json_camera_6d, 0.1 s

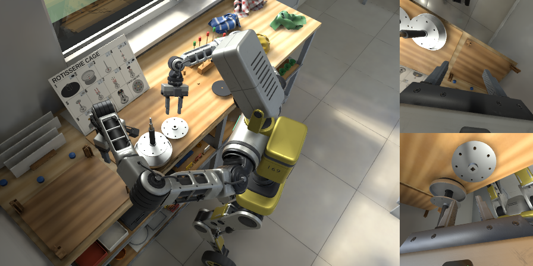R -117 -96 1450, -9 94 33, 92 -5 39, 44. L -294 59 1130, -7 58 81, -42 72 -55, 80. Base. Camera 1276, 7 -58 -81
{"right": {"position": [-0.117, -0.096, 1.450], "rotation": [-0.387, -0.336, 0.859, 0.918, -0.052, 0.393], "gripper": 0.044}, "left": {"position": [-0.294, 0.059, 1.130], "rotation": [0.906, 0.376, -0.195, -0.419, 0.723, -0.549], "gripper": 0.080}, "base": [0.000, 0.000, 0.000]}

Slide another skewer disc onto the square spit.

{"right": {"position": [-0.114, -0.107, 1.475], "rotation": [-0.181, -0.176, 0.968, 0.982, 0.017, 0.186], "gripper": 0.044}, "left": {"position": [-0.294, 0.059, 1.131], "rotation": [0.906, 0.376, -0.195, -0.419, 0.723, -0.550], "gripper": 0.080}, "base": [0.000, 0.000, 0.000]}
